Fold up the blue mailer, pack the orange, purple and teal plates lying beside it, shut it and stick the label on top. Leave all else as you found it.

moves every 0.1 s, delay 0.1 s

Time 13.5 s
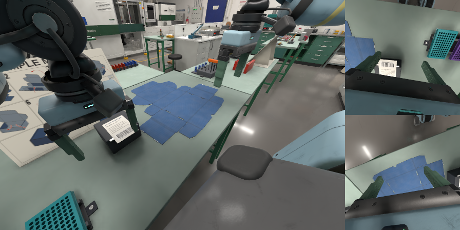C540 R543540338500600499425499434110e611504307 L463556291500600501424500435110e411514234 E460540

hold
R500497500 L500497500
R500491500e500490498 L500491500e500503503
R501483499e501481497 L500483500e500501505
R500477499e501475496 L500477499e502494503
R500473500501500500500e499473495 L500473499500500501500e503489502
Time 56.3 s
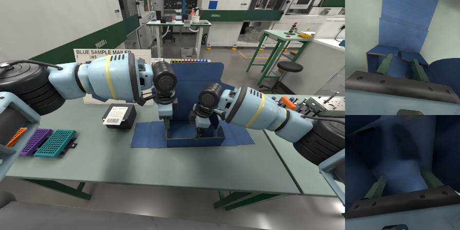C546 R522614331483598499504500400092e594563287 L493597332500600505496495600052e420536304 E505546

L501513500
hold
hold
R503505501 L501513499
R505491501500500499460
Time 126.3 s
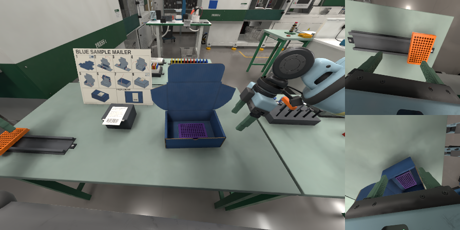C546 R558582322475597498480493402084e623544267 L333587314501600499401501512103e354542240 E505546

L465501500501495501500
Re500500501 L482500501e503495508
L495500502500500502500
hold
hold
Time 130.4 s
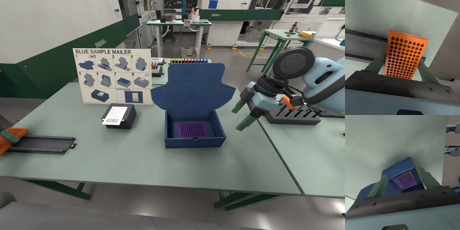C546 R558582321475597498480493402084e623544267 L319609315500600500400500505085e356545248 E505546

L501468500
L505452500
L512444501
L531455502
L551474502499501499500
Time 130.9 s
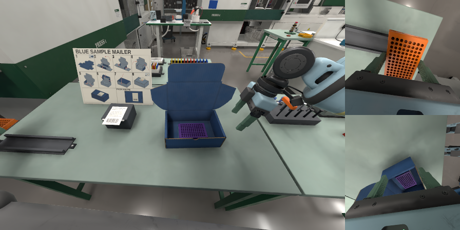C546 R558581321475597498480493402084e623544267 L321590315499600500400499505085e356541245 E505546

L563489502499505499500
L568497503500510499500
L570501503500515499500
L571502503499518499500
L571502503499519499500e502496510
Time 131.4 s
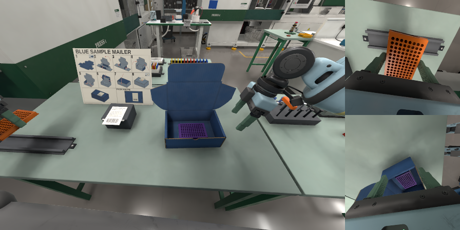C546 R558582321475597498480493402084e623544267 L354583317499600500402499518085e354542240 E505546

Re500502500 L572502503499521498500e505493515
L571502503500522498500e507493522
L571502502500522499500e509494527
L572501502500523499500e513492532
L571502502499523499500e516492536
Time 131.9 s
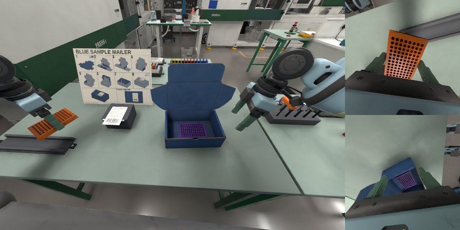C546 R558582322475597498480493402084e623545267 L392583318499600500416499554085e357539250 E505546

L570502502499523499500e520491540
L570501503500524499500e526491542
L569500503500523499500e531491543
L569501502500522499500e537493543
L569501502500522500500e540493542
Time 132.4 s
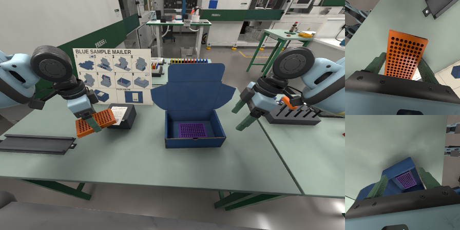C546 R558582321475597498480493402084e623545267 L430584320500600500447500585085e370534272 E505546

L569501503500521500500e547492541
L568501504500519499500e549496537
L568501505500518499500e552497533
L568502505500516499500e556498529
L569501506501513499500e562497525
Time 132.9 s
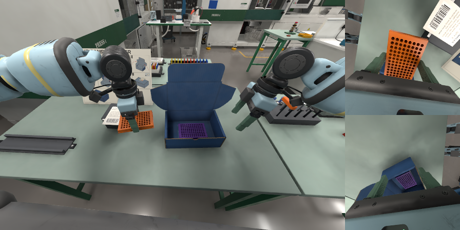C546 R558582321475597498480493402084e623545267 L468584322499600499484501599085e396531294 E505546

L568502506501508500500
L567502506
L567504507
L563506508e563505503
L549509508e551505499
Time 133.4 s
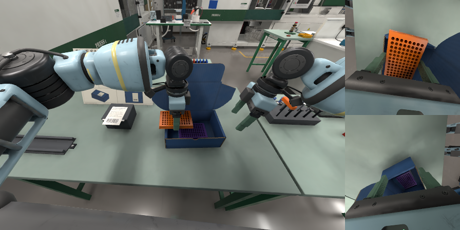C546 R558582321475597498480493402084e623545267 L505586325499600500497500600085e431532304 E505546

L533511508e534506497
L516509506
hold
hold
L499499500
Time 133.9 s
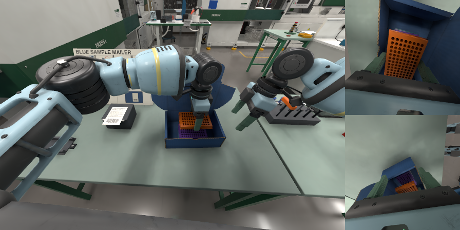C546 R558582322475597498480493402084e623545267 L521590328499600500497500600085e448534303 E505546

L500499500
hold
L500504500
L499513500
L499523500
L499530500
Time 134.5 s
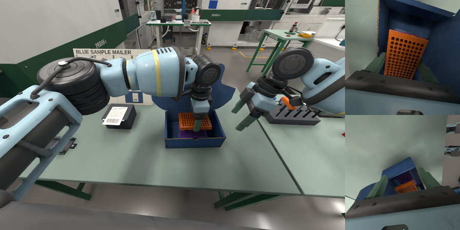C546 R558582322475597498480493402084e623545267 L521593328500600500496500600085e448536304 E505546

L499531500
L499526500e501512501
L499516500e499505500
L499507500
hold
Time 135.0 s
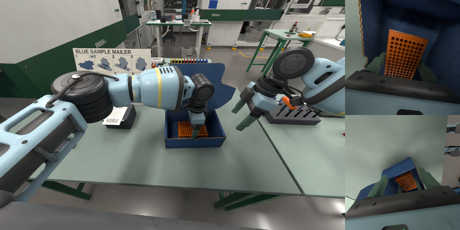C546 R558582321475597498480493402084e623545267 L521606328500600500496500600085e448542304 E505546

L500501500
hold
L500501500499500500513
hold
hold
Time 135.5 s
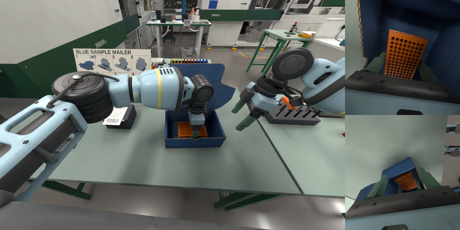C546 R558582322475597498480493402084e623545267 L521607329499600500496500600093e448543304 E505546

hold
hold
hold
L500494500
L500483500
L500469500
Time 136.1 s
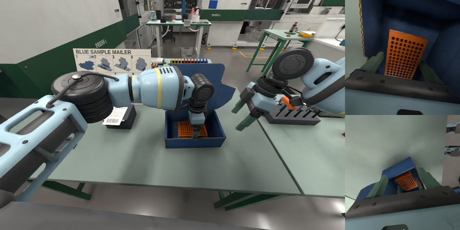C546 R558582322475597498480493402084e623545267 L521605328499600500496500600098e448542304 E505546

L500458500
L500456500e500476498
L500465500e499479497
L500477499
L501490500
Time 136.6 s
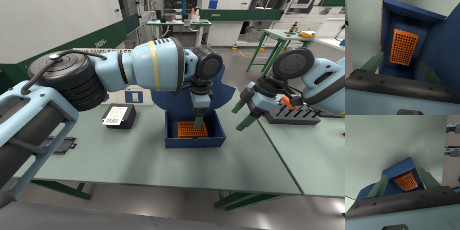C546 R558582322475597498480493402084e623545267 L521585328500600500496500600098e447532303 E505546

hold
L500500500
hold
B496500502
B485500508
B470500516
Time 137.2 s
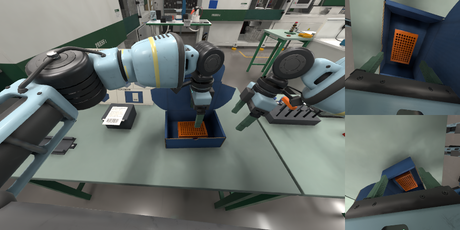C546 R558582321475597498480493402084e623545267 L521584328499600500496500600098e448530302 E505546

B459501521
B459501520
B470501515
B487500507
hold
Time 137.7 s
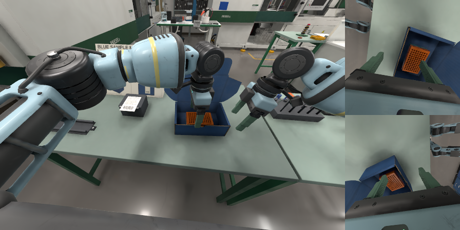C546 R558581322475597499480493402084e624545269 L521583329500600501496499600098e448531305 E505546

hold
hold
hold
hold
hold
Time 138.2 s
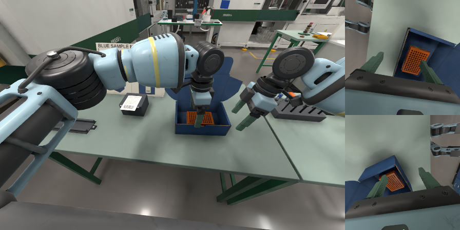C546 R558582322475597498480493402084e623545268 L521583328499600500496500600098e448531303 E505546

hold
R501504508501497500500 L496500502499491495460
R502508518502494500500 L492500504498482489460
R503514529503493500500 L486500508497477486460
R504517535504492500500 L482500511496476486460
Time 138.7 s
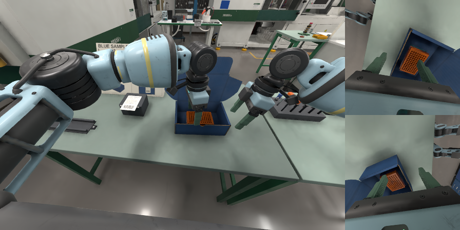C546 R558583325475597498484494401084e622546269 L519584329507600499483502599075e442532304 E505546

R504517534504492500500 L478500513496474485460e453509499
R504515529503493500500 L475499514496472483460e449509496
R502516517 L472499515496471483468
R500517505501499500500 L472499516496471483500
R500515500 L473498516496471482500
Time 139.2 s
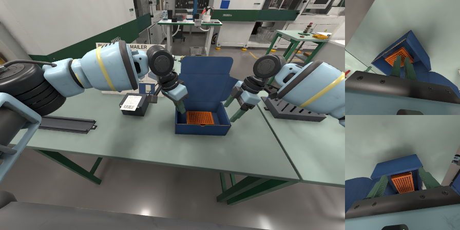C546 R560592341474597500497499400084e614550276 L507583336537593504440520578003e416538302 E505546

R501514499 L472498516496471483500
L471498517496472483500e460510482
R501513499 L471499519496472483500e462508480
L471500519497473484500
L470499518497475486500
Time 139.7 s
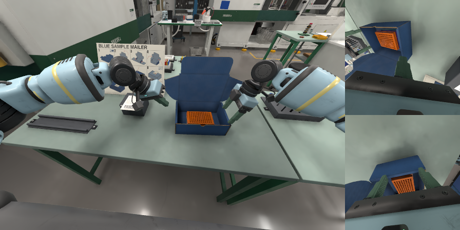C546 R560595342473596501497500400084e615551276 L491582345558578525420548535000e392544293 E505546

L470499518497477487500
L472499520497480488500
L483500526498488493500
L496501534
L508502545500500500500e525501519
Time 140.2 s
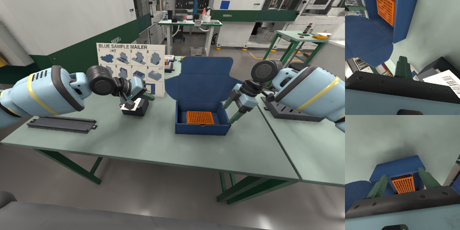C546 R560595342473596501497500400084e615551276 L477582356561566545426567502000e382549285 E505546

L515503551e536501525
L532502536e540500524
L545501513e536498519
L534501491
L514503476
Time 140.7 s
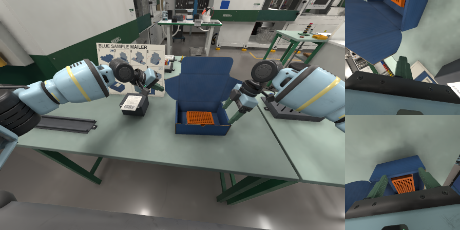C546 R560595342473596501497500400084e615551276 L489583374561566544426567503000e399549297 E505546

L507504469
L510503470
L515502473
L518501478e503496502
L522499484
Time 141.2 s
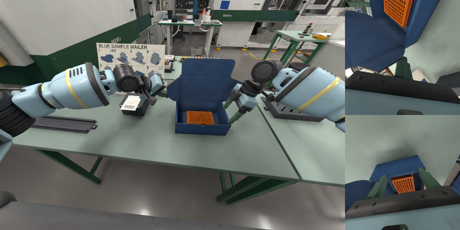C546 R560595342473596501496500400084e615551276 L495583360560565545426567502000e396549295 E505546

L524497490
L526497496
L527498502
L526498508
L524499513
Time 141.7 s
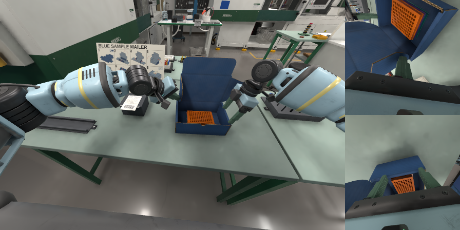C546 R560595342473596501496500400084e615551276 L507582356560566545425567502000e404548299 E505546

L520500516e522498507
L517502518e521498506
L512503521e519501505
L507504519e513502503
L499501500e496500499
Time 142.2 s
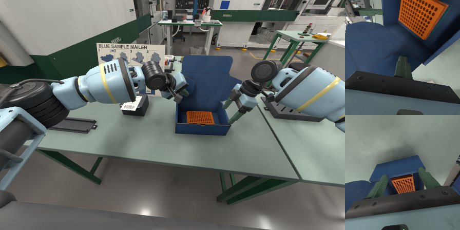C546 R560595342473596501496500400084e615551276 L517582364560566545426567502000e416548303 E505546

L489497479e479497495
L478497472e466497490
L469499476e462498487
L462501485e460500484
L462502493500502500540e465500484
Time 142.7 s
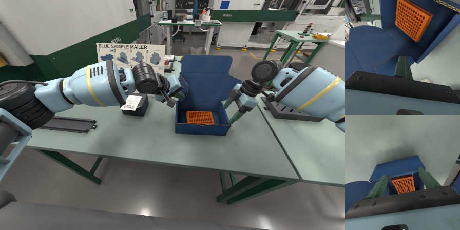C546 R560595342473596501496500400084e615551276 L509581356561565545426567503000e405547299 E505546

L473503495503510503540
L487504494507518507540
L496505492510524509540
L498507490512527510540
L501509490513529510540
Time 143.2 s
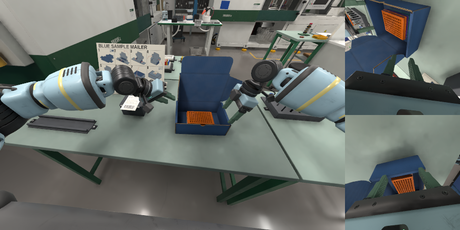C546 R560595342473596501496500400084e615551276 L497582351565567536424559527041e393547294 E505546

L505511491513530511529
L508511493513531511500
L509510495513532511500e517501509
L508509497513532512500
L506508498513531511500
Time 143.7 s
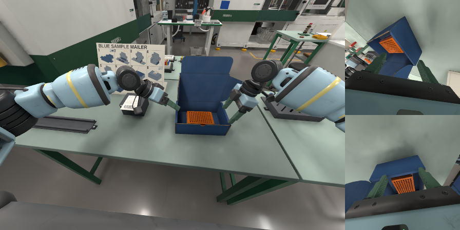C546 R560595342473596501496500400084e615551276 L499587346566574515446533577084e398549296 E505546

L505507498513529510500
L504506498512528510500
L503505499511526509500e518494507
L502505500510522508500
L501503500506513505500
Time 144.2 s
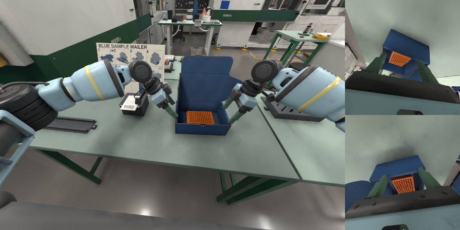C546 R560595342473596501496500400084e615551276 L502590344554584499492506600084e408548301 E505546

hold
hold
hold
hold
L501501502
hold
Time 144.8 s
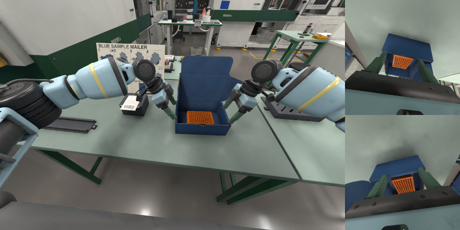C546 R560595342473596501496500400084e615551276 L502591344550586498504500600084e410547301 E505546

L501502502
hold
hold
hold
L502509501
R501512499499501500500 L503516502
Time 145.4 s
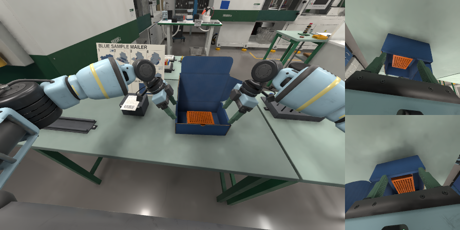C546 R560595342473596501496500400084e615551276 L502591344550586498504500600084e410547301 E505546

R501508499497510504500 L503518502
R502504498495520508460e511503489 L502514502
R503497497493527512460e515503485 L501516501
R503488498493530514460 L501520501
R509483500493531515460 L501521501
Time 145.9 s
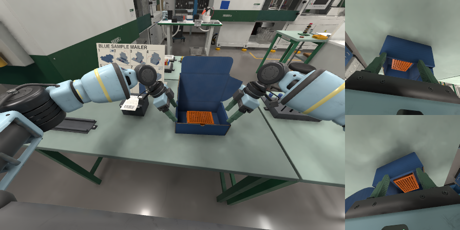C546 R561594341463593503472492404065e619553272 L503596345551586497504501600084e411550302 E505546

R514482502493532516460
R520485506492533516464e519500477
R523489510492533516500e518498476
R525492512492533517500
R526495513492533516500
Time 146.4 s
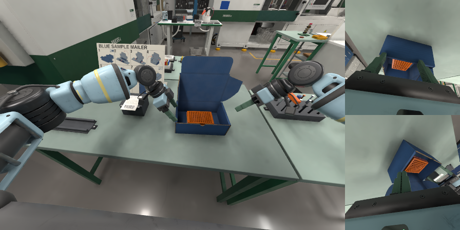C546 R569585342444580520429465439000e629553261 L503596345553585497504501600084e411551302 E505546

R527496514493531515500
R527495514494529515500
R528495513494527513500
R527497514494524511500
R517499522497514507500
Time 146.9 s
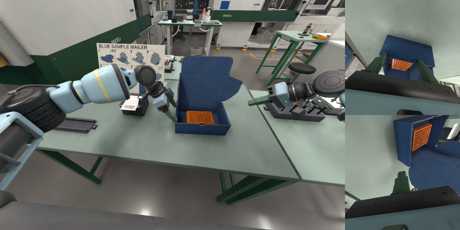C546 R583582348441568544422438491000e635554251 L503596345553585497504501600084e411551302 E505546

R506502533e488500523
R497504547499500500500e475499542
R491504553
R471503540
R457503519
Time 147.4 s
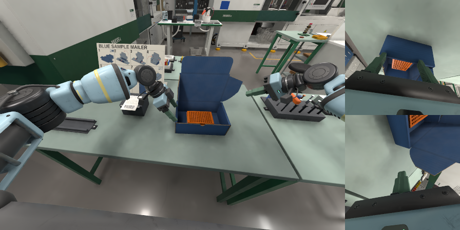C546 R585582367442566548426433503000e626554265 L503596345553585497504501600084e411551302 E505546

R468503496
R486504479
R490505472e520498475
R487505472
R484503477
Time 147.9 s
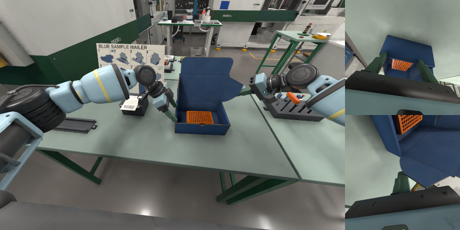C546 R572582364443566549426433503000e626554264 L502596345552585497504501600084e411551302 E505546

R482502482500500500500
R479499488
R477498493
R475497500
R476498505
